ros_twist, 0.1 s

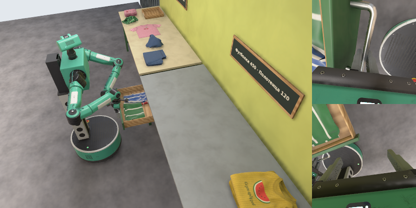R 358 -454 939, -2 0 -100, -17 -98 1, 110. L 320 -133 713, 32 -1 -95, -95 -1 -32, 12. Base. Camera 435 -1908 2297, 13 73 -68, 97 -23 -6

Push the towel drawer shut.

right_twist: {linear: {x: 0.000, y: 0.000, z: 0.000}, angular: {x: 0.00, y: 0.00, z: 0.00}}
right_gripper: {position: 0.110}
left_twist: {linear: {x: 0.096, y: 0.000, z: 0.004}, angular: {x: -0.01, y: -0.18, z: -0.01}}
left_gripper: {position: 0.009}
cmd_vel: {linear: {x: 0.000, y: 0.000}, angular: {z: 0.00}}
